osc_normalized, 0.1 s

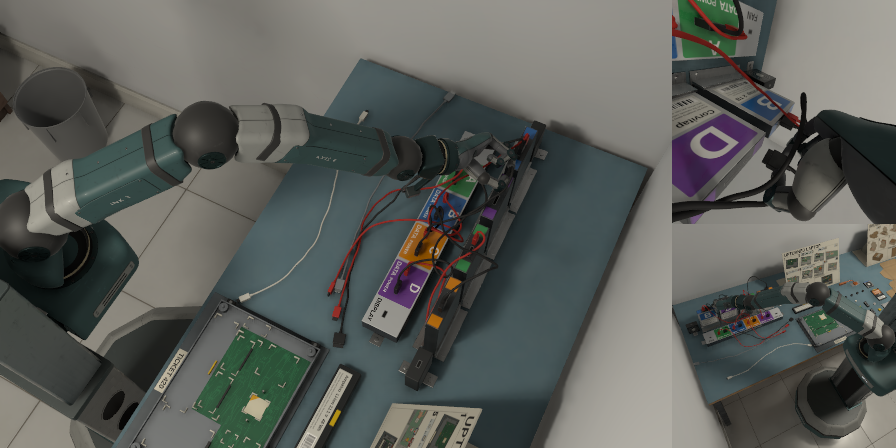R 601 -618 186, 5 -92 -40, 99 9 -9, 9, tips 18 30 107, 18 63 108, 6 45 63. Base. Camera -134 -765 1431, 35 28 -89, 49 -87 -7

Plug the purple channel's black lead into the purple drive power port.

[0.003, 0.001, -0.002, 0.000, 0.000, 0.000, 1.00, 0.000, 0.000, 0.000, 0.000, 0.000, 0.000, 0.000, 0.000, 0.000, -0.031, 0.000, 0.000]
